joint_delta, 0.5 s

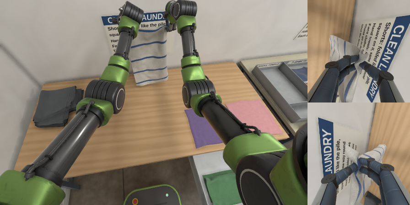R joints 2 56 69 13 -53 161, 899 -233 1283, 54 0 -84, -82 -22 -52, 0, tips 0 -9 143, 12 7 143, -12 8 144. L joints -22 65 49 -34 -49 -143, 900 -25 1283, 53 0 -85, 84 12 53, 0, tips 0 7 145, 12 -8 146, -12 -9 146. Torso joints 717. Base. Head -10 55. Camera 109 -14 1712, 56 -10 -82, -17 -99 0

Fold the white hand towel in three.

R503505486505514495500t500517491i500488495m500487494 L499507479487518516500t500477486i500518491m500519491 B500500500 E500501
